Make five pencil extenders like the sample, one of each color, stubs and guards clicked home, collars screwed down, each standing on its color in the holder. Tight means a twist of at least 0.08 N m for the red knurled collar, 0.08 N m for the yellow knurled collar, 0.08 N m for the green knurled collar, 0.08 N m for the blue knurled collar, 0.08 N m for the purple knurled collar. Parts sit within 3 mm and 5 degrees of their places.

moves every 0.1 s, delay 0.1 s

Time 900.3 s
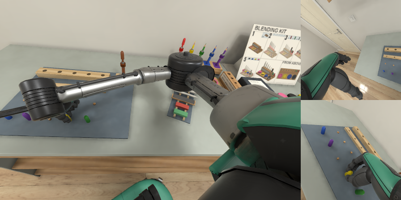C549 R435595304496600498449500586006t515536624i524556626m506556626r490540564l479539558e528550321 L384483274500600500575499434096t515512623i521394624m504394625r487393622l472396602e390494200 E468539

Rm500495498r500500497l501500498
Rl500500498
Rr500500497l500500498
Rt502510497r500500497l500500498
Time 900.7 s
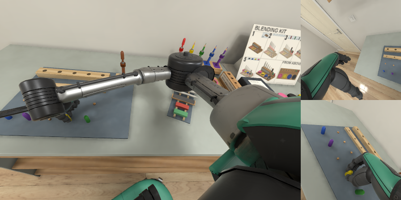C549 R435595304496600498449500586005t515536624i524556626m506556625r491540561l479539555e528550321 L384483274500600500575499434096t515512623i521394624m504394625r487393622l472396602e390494200 E468539

hold
Rr499501498l500501498
R501498500
R501494500
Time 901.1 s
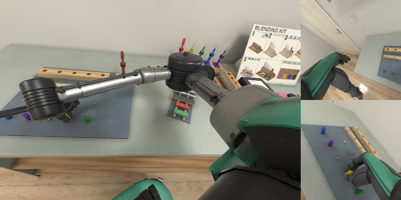C549 R435595304496600498449500586005t515536624i524556626m506556625r490540558l479540553e528550321 L384483274500600500575499434096t515512623i521394624m504394625r487393622l472396602e390494201 E468539

R508486506500502500500r500501498l500501498
R522476518500505500500e521487508
R534472529500507500500e535485510
R540475534500508500500r500502499e542487508
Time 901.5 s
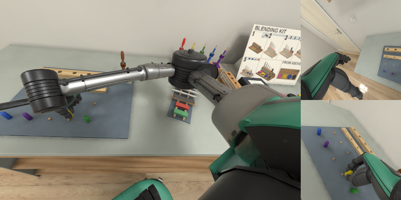C549 R441588309496600498454500589005t516536624i524556626m506556625r490541556l478541551e536546324 L384483274501600500575499434096t515512623i521394624m504394625r487393622l472396602e391494201 E468539

R542479535500508500500e544489505
R542481535500508500500e545490503
R542482535500508500500e545491500
R542483535500508499500e543491496
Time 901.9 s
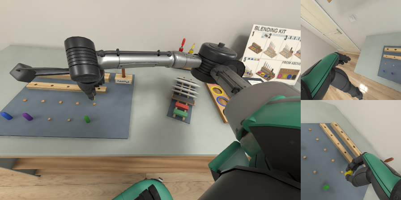C549 R459579324495600499464499593005t516536624i524556626m506556625r490543556l478541551e555542325 L384483274501600500575499434096t515512623i521394624m504394625r487393622l472396602e390494201 E468539

R543483536500507499500e543490493
R543484536500507500500e542491490
R543485535500508500500e539492488
R543485536500508500500
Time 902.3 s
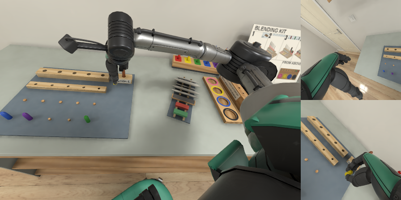C549 R477572339494600499474500597005t516536624i524556626m506556625r490543556l478541551e573538321 L384483274500600500575499434096t515512623i521394624m504394625r487393622l472396602e390494200 E468539

R543486536500508499500
R543486536500508499500
R543486536500507500500
R543487536500507500500
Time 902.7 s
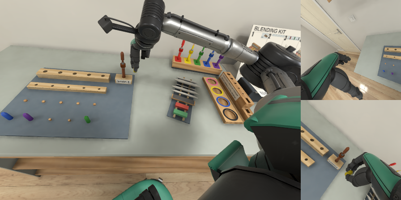C549 R495567354495600499486500599005t516536624i524556626m506556625r490543556l478541551e586536314 L384483274501600500575499434096t515512623i521394624m504394625r487393622l472396602e390495200 E468539

R543487536500508500500
R543487536500508500500
R544488536500508500500
R544489536501508499500
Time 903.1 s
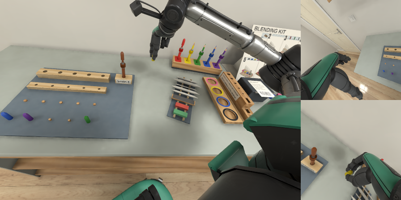C549 R513562370494600499496500600005t516536624i524556626m506556625r490543556l478541551e594534309 L384483274501600500575499434096t515512623i521394624m504394625r487393622l472396602e390495200 E468539

R543489536501508499500
R543489536500508500500
R543489536500507500500
R544490536501507500500i498493497
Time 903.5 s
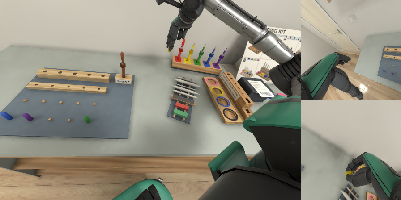C549 R532557385494600500508501600005t516536624i524556626m506556625r490543556l478541551e596533307 L384483274500600500575500434096t515512623i521394624m504394625r487393622l472396602e390495200 E468539

R544490537501508500500e499494502
R544491537501508500500e496496503
R544491537501508499500e491498508
R543495536501508499500e489498509
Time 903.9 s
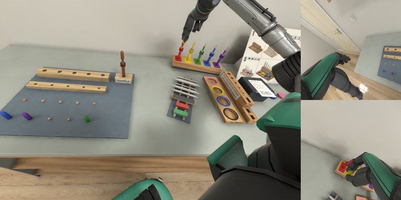C549 R550553400494600501518501598005t515536624i524556625m506556625r490543556l478541551e594531309 L384483274501600500575499434096t515512623i521394624m504394625r487393622l472396602e390494200 E468539

R538498532501508500500
R529503524501508500500
R518504515501506499500
R507502506
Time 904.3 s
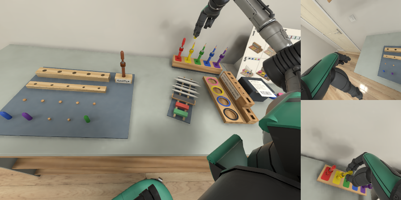C549 R565553412494600501529501596005t515536624i524556625m506556625r490543556l478541551e589531312 L384482274500600500575500434096t515512623i521394624m504394625r487393622l472396602e390494200 E468539

R501500502
hold
hold
R499504500501500498500t502515495i498491497m500494497
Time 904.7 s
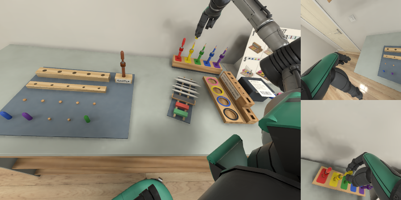C549 R566553414495600502531500595005t515536624i524556625m506556625r490543556l478541551e589531312 L384482274500600500575500434096t515512623i521394624m504394625r487393622l472396602e390494201 E468539

R499508501501500496500t502516494m500493497
R499510500
R499512500
R500514500
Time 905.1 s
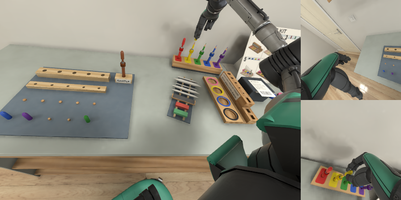C549 R566556414498600503531498595005t516537624i524556626m507556626r490543556l478541551e590532312 L384482274500600500575499434096t515512623i521394624m504394625r487393622l472396602e390494200 E468539

R500515500
R500513499
R500510499
R500507500
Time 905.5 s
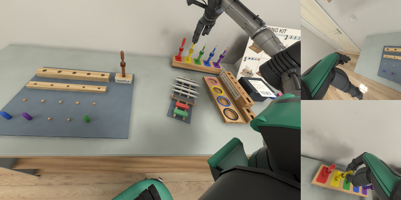C549 R566562414498600503531498595005t516537624i524556626m507556626r490543556l478541551e591533311 L384482274500600500575499434096t515512623i521394624m504394625r487393622l472396602e390494200 E468539

R500505500
R500506500
R500508500499500500500
hold
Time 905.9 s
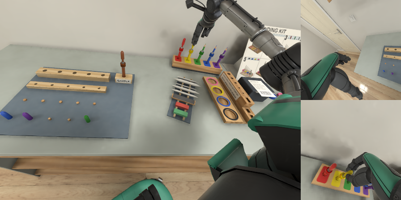C549 R566564414498600503531497595004t516537624i524556626m507556625r490543556l478541551e591534311 L384483274500600500575500434096t515512623i521394624m504394625r487393622l472396602e391494201 E468539

hold
R501503501t501512496i498492497m499495497
R501500501t500504499i499497499m500498499
R500497501t500499500i500501500m500501500
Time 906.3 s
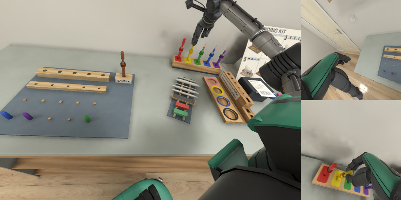C549 R566564414498600503531498595005t516537624i524556626m506556625r490543556l478541551e591534311 L384483274501600500575499434096t515512623i521394624m504394625r487393622l472396602e391494201 E468539

R499494500t500499500i500502500
R500489499t500499500i500502500m500502500
R498485497t500498500i500502500m500503500
R487484488500498500500t500495500i500507500m500507500r500499501l500499501
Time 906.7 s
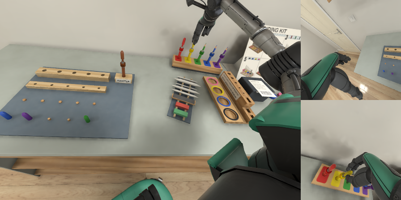C549 R566561414498600502531498595009t515534624i524559626m507558625r490543556l478541551e590533311 L384482274500600500575499434096t515512623i521394624m504394625r487393622l472396602e390494200 E468539

R475485476500495500500t500493500i500508500m500509500r500499502l501498503
R466492466500493500500t500495500i500506500r500498506l501498505
R461501461499492501500r500499504
R459506460499492501500m500499500r500497504
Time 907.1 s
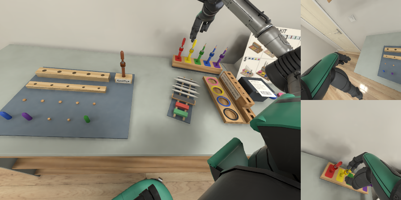C549 R555556403498600503523498597024t515528624i524566626m507567625r490541560l479539555e595533307 L384482274500600500575499434096t515512623i521394624m504394625r487393622l472396602e390494200 E468539

R459507460499491500500r500498503l500500502
R459508459499491500500r500499503
R459508460499491501500r500500502l500500502e505496496
R458509460498492501500r500500502l500500502e501498499
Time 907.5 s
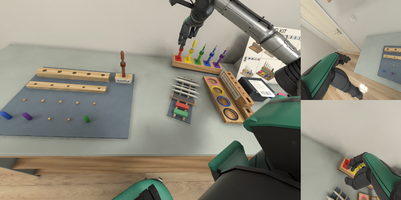C549 R537559386498600503511498599024t515528624i524566626m507566626r490539563l479539557e599533304 L384482274500600500575499434096t515512623i521394624m504394625r487393622l472396602e390494200 E468539

R458508460499492501500r500500502
R459510459499491500500l500500502
R459509460499491500500r500501501
R459509460499492501500
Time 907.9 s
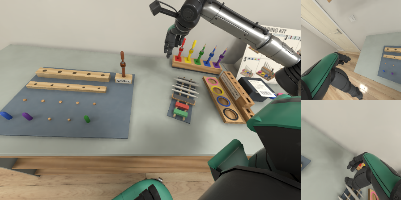C549 R520563369497600502499498600024t515528624i524566626m507566626r490539565l478539559e597533306 L384483274500600500575499434096t515512623i521394624m504394625r487393622l472396602e390494201 E468539

R459509460499492501500
R459510460499491500500
R459510461499491500500e478503516
R459510461499491500500e475503517
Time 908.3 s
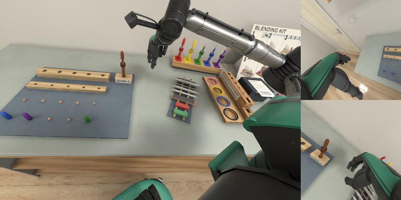C549 R502567352497600501487499599024t515528624i524566626m507566626r490540566l478539560e590535312 L384483274500600500575500434096t515512623i521394624m504394625r487393622l472396602e390494201 E468539

R459510461499492501500e472505517
R460511460499492501500e468507517
R460511460500491500500e465507517
R460512460500491500500e461508516
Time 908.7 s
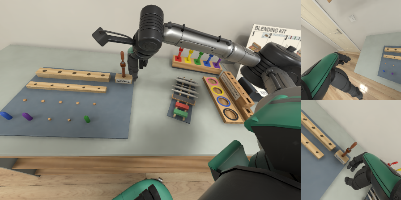C549 R485572336497600500475500597024t515528624i524566626m507566626r490540566l478539560e576538319 L384483274500600500575500434096t515512623i521394624m504394625r487393622l472396602e390494201 E468539

R459512461500492501500e458508514
R460513461499492501500
R460514461499491500500
R460515461500491500500
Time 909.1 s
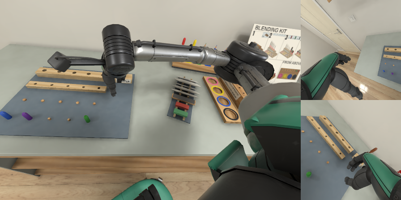C549 R468577319496600499463500593024t515528624i524566626m507566626r490540566l478539560e558542324 L384482274500600500575499434096t515512623i521394624m504394625r487393622l472396602e391494201 E468539

R462517463500492500500e455509501
R471517471499492501500e468509498
R480515480499492501500e482507498
R491511490500495501500
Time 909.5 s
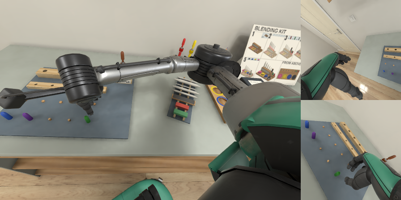C549 R454585305497600498452500588024t515528624i524566626m507566626r490540566l478539560e543546325 L384483274500600500575500434096t515512623i521394624m504394625r487393622l472396602e391494201 E468539

hold
hold
hold
R498506501
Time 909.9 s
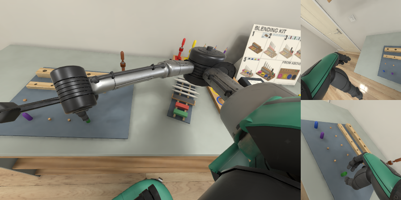C549 R452586304496600498449500586024t515528624i524566626m507566626r490540566l478539560e542546324 L384483274500600500575499434096t515512623i521394624m504394625r487393622l472396602e390494200 E468539

R497513502
R498517501499500500500
R500517500
R500514500
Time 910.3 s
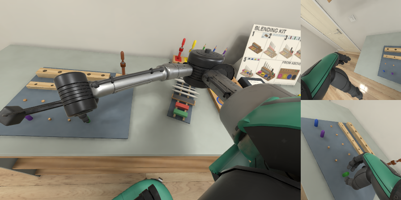C549 R451592304496600497450501586024t515528624i524566626m507566626r490540566l478539560e543549324 L384483274500600500575499434096t515512623i521394624m504394625r487393622l472396602e390494200 E468539

R500508500500500501500
R500503500
hold
hold
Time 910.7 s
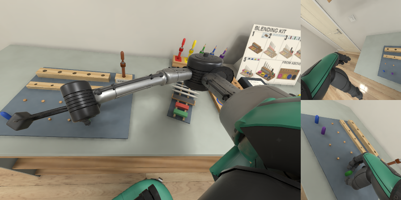C549 R451595304496600497449500586024t515528624i524566626m507566626r490540566l478539560e543550324 L384483274500600500575499434096t515512623i521394624m504394625r487393622l472396602e390494200 E468539

Rt500503500i500496500m500497500
Rt500505500i500493500m500494500
hold
Rt500505500i500493500m500494500
Rt500504500i500493500m500494500
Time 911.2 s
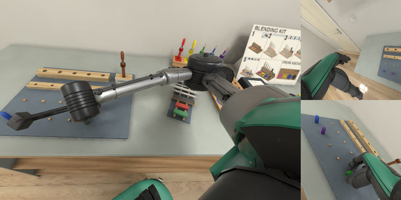C549 R451595304496600497450500586013t515532624i524560626m507561626r490540566l478539560e543550324 L384483274500600500575499434096t515512623i521394624m504394625r487393622l472396602e390494200 E468539

Rt500504500i500493500m500494500
Rt500501500i500496499m500494499
Rt500504498i499496498m500498498l501500499
Rt501509497i498495498m499497498r500501498l501500497
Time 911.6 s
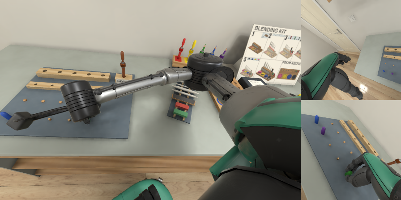C549 R451595305496600497450500586007t515533625i525555626m507556626r490540566l478539560e543550324 L384483274500600500575499434096t515512623i521394624m504394625r487393622l472396602e390494200 E468539

Rt501512496i498495498m499497498r500500497
hold
Ri499494498m500495498r500500497l501500497
Rr500500497
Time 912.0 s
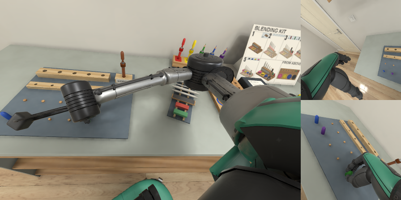C549 R451595304496600497450500586006t515535624i524555626m506556625r491540563l479539557e543550324 L384483274500600500575499434096t515512623i521394624m504394625r487393622l472396602e390494200 E468539

hold
Rr499500497l500500498
hold
hold
R500496500r500501498l500501498
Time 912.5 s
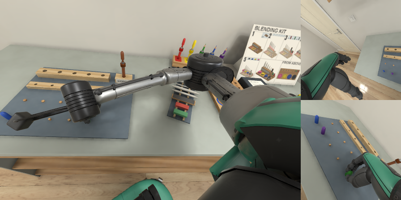C549 R451595304496600497450500586005t515535624i524555626m506556625r490540559l479539554e543550324 L384483274500600500575499434096t515512623i521394624m504394625r487393622l472396602e390494200 E468539

R502490502500501500500
R513478510500504500500
R525468520500507500500r500501499l500501499e525482504
R534467528500508500500e536480503
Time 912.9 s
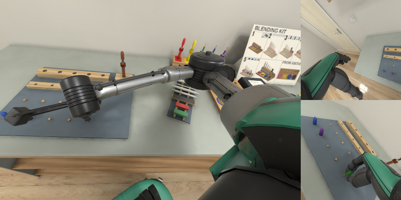C549 R455589307495600497453500588005t515535624i524555626m506556625r490541557l479540552e548546325 L384483274501600500575499434096t515512623i521394624m504394625r487393622l472396602e391494200 E468539

R539472532500508500500e543484499
R541478534500508500500r500501499l500501499e546487495
R541479535500509499500
R542481535500509499500
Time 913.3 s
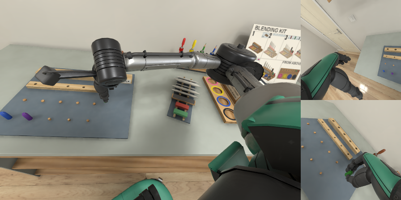C549 R471577321494600498464500593005t515535624i524555626m506556625r490542556l478541551e567540323 L384482274501600500575499434096t515512623i521394624m504394625r487393622l472396602e390494201 E468539

R543482535500509500500
R543484535500508500500
R543485535500508499500
R543486536500509499500
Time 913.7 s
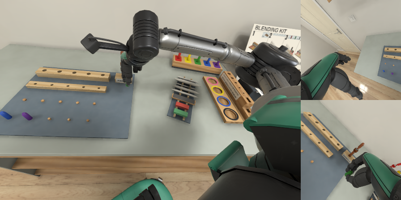C549 R489570336494600499476500597005t515535624i524555626m506556625r490542556l478542551e585536315 L384482274501600500575499434096t515512623i521394624m504394625r487393622l472396602e390494201 E468539

R542486536500509500500t503510498i498494498r499501500
R543486536500509500500
R543487535500508500500
R544488535500508499500
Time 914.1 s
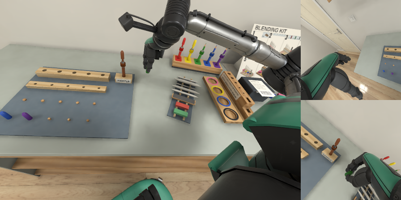C549 R507564351494600499488500599005t516535625i524555626m506556625r490543556l478542551e597534306 L384482274501600500575499434096t515512623i521394624m504394625r487393622l472396602e391494201 E468539

R543488536501509499500
R543488536501509500500
R543489536501508500500
R544489536500508500500
